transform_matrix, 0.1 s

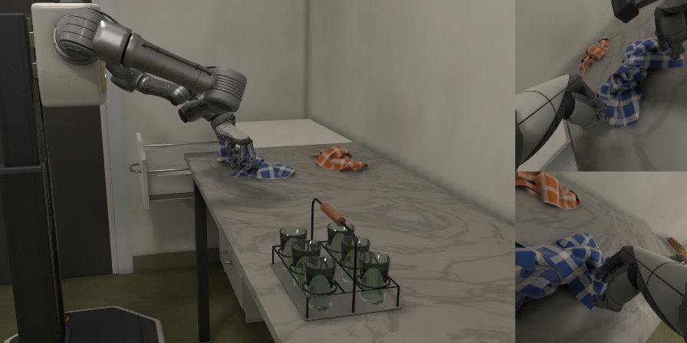R 547 16 836, 0 -1 -100, 73 -68 0, 32, tips 15 27 134, 26 75 135, 7 75 135, -11 43 72. L 539 251 874, 1 0 -100, -96 29 -1, 0, tips 17 -44 135, 26 -53 135, 8 -52 136, -11 -47 61. Base. Camera 139 -1779 1319, 24 93 -26, 97 -25 0
right matrix: 0.684 0.729 0.000 0.547 0.729 -0.684 -0.006 0.016 -0.004 0.005 -1.000 0.836; gripper: 0.032; thumb: 0.015 0.027 0.134; index: 0.026 0.075 0.135; middle: 0.007 0.075 0.135; ring: -0.011 0.043 0.072
left matrix: -0.294 -0.956 0.005 0.539 -0.956 0.294 -0.003 0.251 0.002 -0.006 -1.000 0.874; gripper: 0.000; thumb: 0.017 -0.044 0.135; index: 0.026 -0.053 0.135; middle: 0.008 -0.052 0.136; ring: -0.011 -0.047 0.061
base: 0.000 0.000 0.000

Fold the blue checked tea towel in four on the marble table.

right matrix: 0.678 0.735 -0.001 0.546 0.735 -0.678 0.005 0.015 0.003 -0.004 -1.000 0.821; index: 0.026 0.074 0.135; ring: -0.011 0.043 0.071
left matrix: -0.294 -0.956 0.005 0.539 -0.956 0.294 -0.004 0.251 0.002 -0.006 -1.000 0.874; thumb: 0.019 -0.060 0.129; index: 0.023 -0.045 0.132; middle: 0.006 -0.045 0.132; ring: -0.011 -0.046 0.061
